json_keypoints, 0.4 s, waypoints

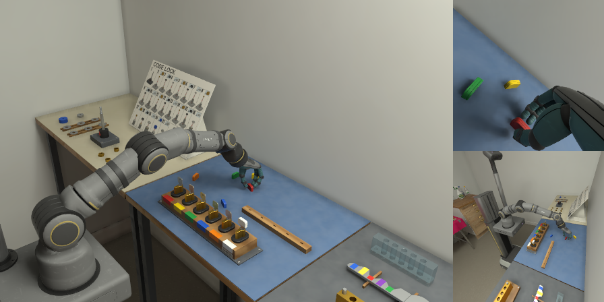R 700 20 21, 0 0 -100, 96 -26 0, 18, tips 13 24 104, 17 54 105, 3 54 105. Base. Camera -201 -900 823, 58 67 -47, 76 -65 1
{"arm": {"points": [700.4, 19.9, 141.3, 682.1, 24.6, 21.3, 718.3, 14.7, 21.3], "thumb": [12.7, 24.2, 104.2], "index": [17.2, 54.3, 105.2], "middle": [3.5, 54.4, 105.5]}, "base": [0.0, 0.0, 0.000]}

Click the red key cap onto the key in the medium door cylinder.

{"arm": {"points": [701.1, 19.6, 138.0, 686.3, 23.4, 18.0, 715.5, 15.4, 18.0], "thumb": [12.7, 28.2, 104.2], "index": [18.2, 49.3, 105.2], "middle": [3.5, 49.4, 105.5]}, "base": [0.1, 0.0, 0.000]}
